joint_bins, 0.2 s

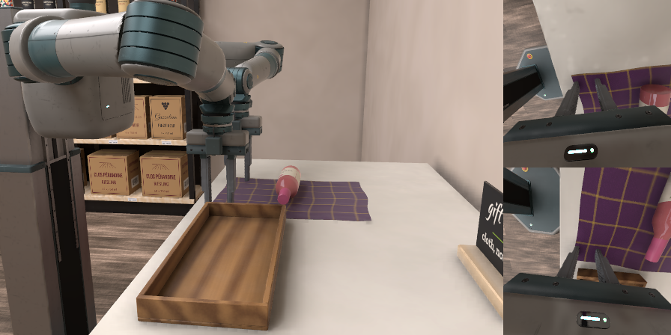R joints 93 39 -108 134 -100 77 7, 423 -159 13, 0 -1 -100, 100 -2 0, 40. L joints 89 29 -103 131 81 -81 12, 421 87 13, 0 0 -100, 100 -1 0, 40. Torso joints 689. Base. Camera 637 -1079 333, -15 96 -24, 99 15 -1

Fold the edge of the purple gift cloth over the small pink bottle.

128 128 128 127 128 128 127 79 128 128 128 127 128 128 127 79 128 128 128 128
